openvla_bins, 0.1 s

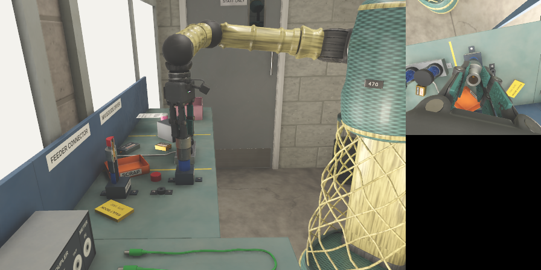R -60 -16 895, 3 94 33, -45 31 -84, 25. Base. Camera 449, -3 -94 -33

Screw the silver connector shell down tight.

128 128 128 129 166 142 0 128 128 128
